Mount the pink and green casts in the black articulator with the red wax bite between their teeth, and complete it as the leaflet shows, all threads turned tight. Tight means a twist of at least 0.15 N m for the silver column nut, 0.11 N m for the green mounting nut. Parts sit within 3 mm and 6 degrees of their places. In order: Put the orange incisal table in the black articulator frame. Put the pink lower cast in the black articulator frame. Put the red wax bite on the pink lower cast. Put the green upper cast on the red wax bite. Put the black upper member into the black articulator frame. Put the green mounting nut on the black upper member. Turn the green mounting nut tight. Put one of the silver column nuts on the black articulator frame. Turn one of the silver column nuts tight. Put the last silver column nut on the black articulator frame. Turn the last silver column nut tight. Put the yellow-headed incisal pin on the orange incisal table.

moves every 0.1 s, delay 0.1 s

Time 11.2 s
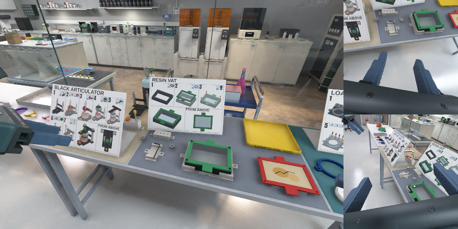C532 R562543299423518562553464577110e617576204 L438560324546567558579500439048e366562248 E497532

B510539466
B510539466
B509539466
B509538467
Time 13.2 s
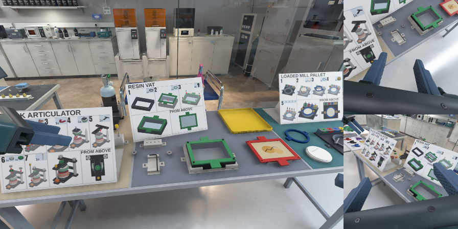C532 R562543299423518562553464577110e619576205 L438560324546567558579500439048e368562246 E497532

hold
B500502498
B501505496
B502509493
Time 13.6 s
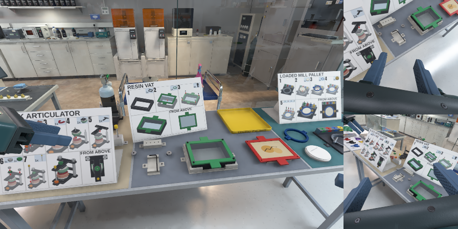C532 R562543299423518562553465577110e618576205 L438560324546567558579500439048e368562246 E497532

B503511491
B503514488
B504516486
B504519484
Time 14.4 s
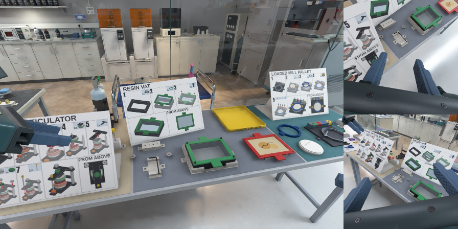C532 R562543299423518562553464577110e617576204 L438560324546567558579500439048e367562247 E497532

B507530475
B508532473
B508533472
B509534470
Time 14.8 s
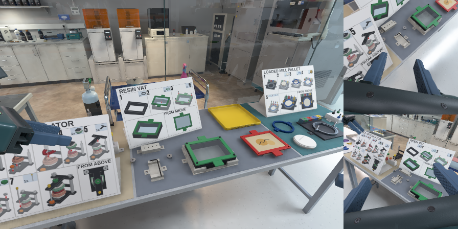C532 R562543299423518562553464577110e617576204 L438560324546567558579500439048e367562247 E497532

B509536469
B509538468
B509538468
B510539467
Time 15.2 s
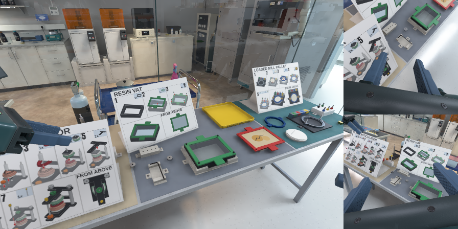C532 R562543299423518562553464577110e617576204 L438560324546567558579500439048e367562247 E497532

B511539467
B510540466
B510540466
B510540466
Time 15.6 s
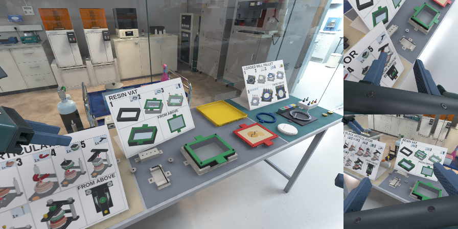C532 R562543299423518562553465577110e617576203 L438561324546567558579500439048e366562247 E497532

B510539467
B510539467
B510538468
B509537469
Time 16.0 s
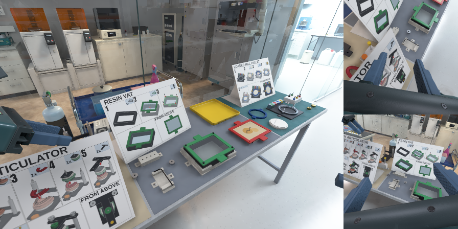C532 R562543299423518562553464577110e617576204 L438560324546567558579500439048e367562247 E497532

B509536469
B509535470
B509534472
B508532473
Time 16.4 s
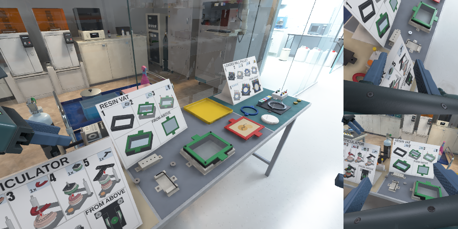C532 R562543299423518562553464577110e617576204 L438560324546567558579500439048e367562247 E497532

B507530475
B507528476
B506526478
B506523480
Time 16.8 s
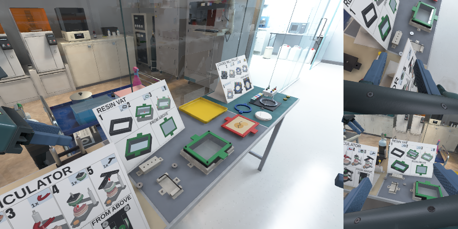C532 R562543299423518562553464577110e618576204 L438560324546567558579500439048e367562247 E497532

B505521482
B504519484
B504517486
B503514489
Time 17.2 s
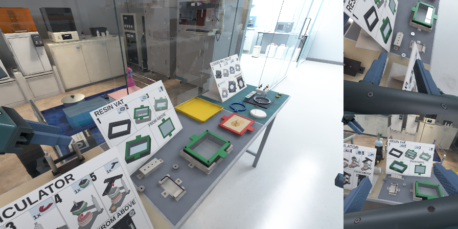C532 R562543299423518562553464577110e618576204 L438560324546567558579500439048e368562246 E497532

B502511491
B502508493
B502505496
hold
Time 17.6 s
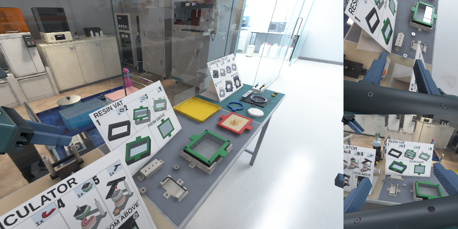C532 R562543299423518562553464577110e619576205 L438560324546567558579500439048e368562246 E497532

hold
hold
hold
hold
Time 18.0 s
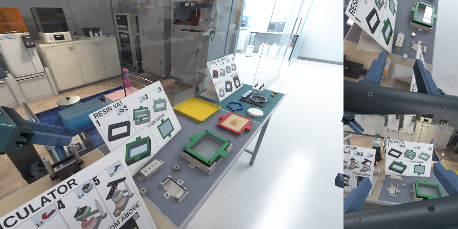C532 R562543299423518562553464577110e619576205 L438560324546567558579500439048e368562245 E497532

E501500
E514506
E542518
E575532
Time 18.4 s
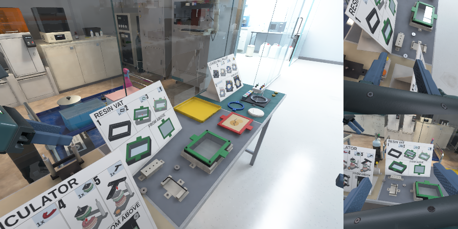C532 R564543297425518564556464575110e618576202 L440560326547567557577500436048e369562249 E499533

E601543
E611547
E600543
E571531
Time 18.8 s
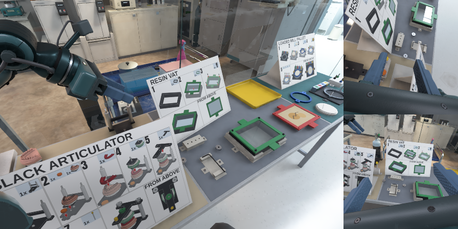C542 R586539267457518588581464547110e597572158 L484557343566567533545500411048e388558301 E522543

hold
hold
hold
hold
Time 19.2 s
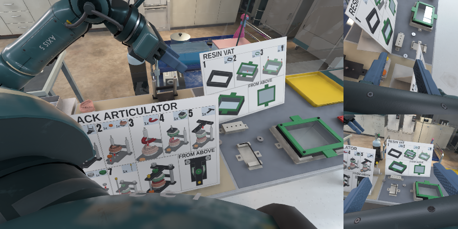C547 R592538251474518595588464531110e582570142 L505555345571567521528500404048e403557322 E533547

hold
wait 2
Le497492499
Le489480496
Le486473494
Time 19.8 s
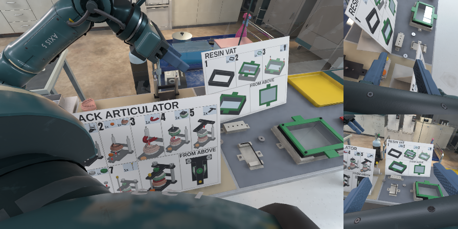C547 R592538251474518595588465531110e582570142 L506555345571567520528500404048e401553321 E533547

Le488475494
Le491480495
Le493484496
Le495487497
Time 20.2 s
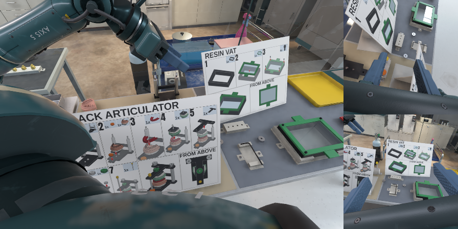C547 R592538251474518595588464531110e582571142 L506555345571567520528500404048e397544319 E533547

Le497489498
Le498491499
Le498493499
Le499492499
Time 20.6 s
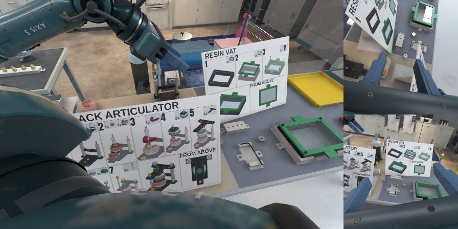C547 R592538251474518595588464531110e582571142 L506555345571567520528500404048e396540318 E533547

Re500500499 L500500500e498493498
Le498494499
hold
hold
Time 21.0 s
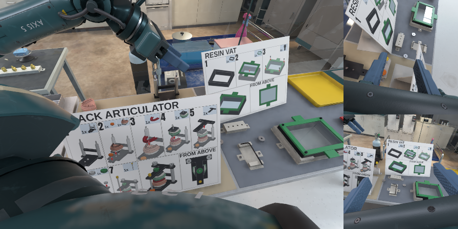C547 R592538251474518595588464531110e582570142 L506555345571567521528500404048e396538318 E533547

hold
L492506503500501500500
L484513506500503501500
L476520510500504501500
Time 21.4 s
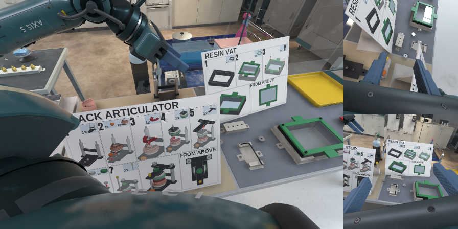C547 R592538251474518595588465531110e582570142 L503557346571567520527500404048e393537314 E533547

L471526514500505501500
L470534517500507501500
L475540517500508501500
L492543516500508501500
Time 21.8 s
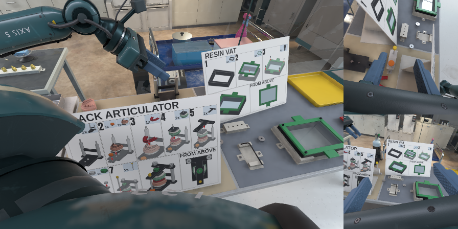C547 R592538251474518595588464531110e582570142 L492570352572568513518500402048e388534306 E533547

L510545514500508502500
L522546509500508502500
L526545505500507502500
L525545501500507502500e523521525
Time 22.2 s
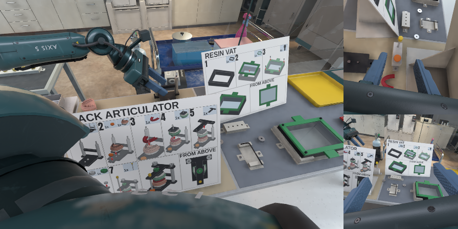C547 R592538251474518595588465531110e582570142 L496589357571570504506500400048e395542317 E533547

L522545500500507501500e522519521
L518541500501505501500e520515517
L514536499501504501500e516515512
L510527499500503501500
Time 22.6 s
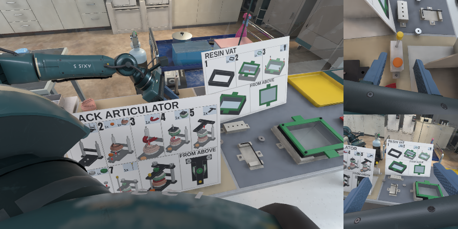C547 R592538251474518595588465531110e582570142 L505608357570571498497500400048e404549324 E533547

L507520499500502501500
L504510500
hold
hold
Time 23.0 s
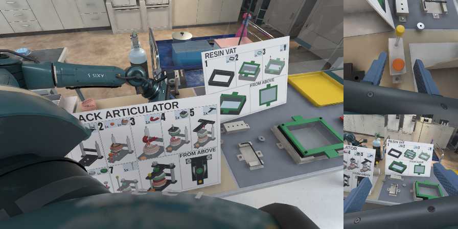C547 R592538251474518595588465531110e582570142 L508615357569572496494500400048e406552326 E533547

hold
L501506500
L503513499500500499500
L504518498
L504518499
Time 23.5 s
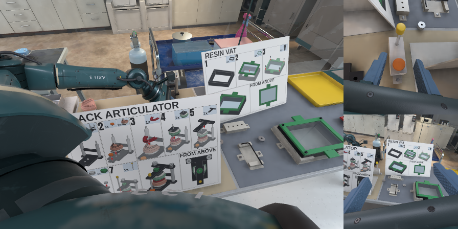C547 R592538251474518595588464531110e582570142 L509618357570571496494500400048e408554326 E533547

L503515499
L503512499
L502510500
L501507500
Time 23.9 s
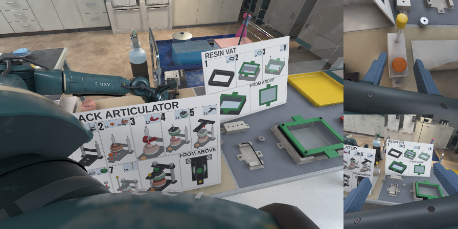C547 R592538251474518595588464531110e582570142 L510624356570571496494500400048e410557327 E533547

L501504500
hold
hold
L499499500499500500474
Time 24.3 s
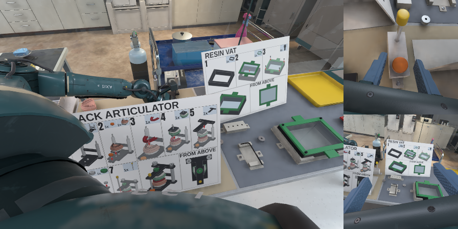C547 R592538251474518595588464531110e582570142 L510626356570571496494500400048e410557327 E533547

hold
L500500501500500500500
hold
hold
